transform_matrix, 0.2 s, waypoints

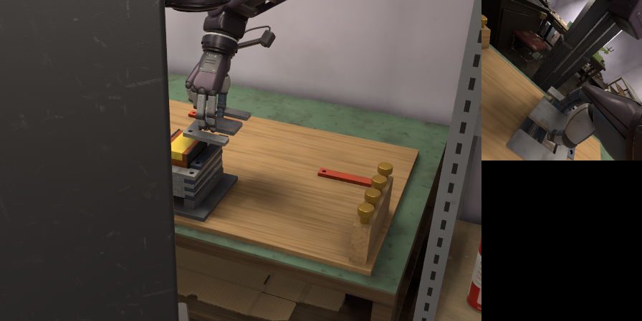R 383 -223 148, 1 -1 -100, -85 53 -1, 34, tips 12 15 104, 20 61 106, 6 61 105, -9 36 47, -18 35 43. Base. Camera -683 -96 700, 85 -14 -51, -16 -99 1
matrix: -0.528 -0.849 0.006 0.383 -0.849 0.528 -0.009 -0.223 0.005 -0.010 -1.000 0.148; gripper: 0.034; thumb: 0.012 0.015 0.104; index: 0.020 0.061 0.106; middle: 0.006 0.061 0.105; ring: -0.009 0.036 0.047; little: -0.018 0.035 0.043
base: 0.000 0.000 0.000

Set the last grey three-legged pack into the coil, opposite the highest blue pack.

matrix: -0.532 -0.847 0.007 0.397 -0.847 0.532 0.003 -0.166 -0.006 -0.005 -1.000 0.151; gripper: 0.020; thumb: 0.017 0.052 0.090; index: 0.017 0.039 0.099; middle: 0.005 0.043 0.099; little: -0.017 0.034 0.044
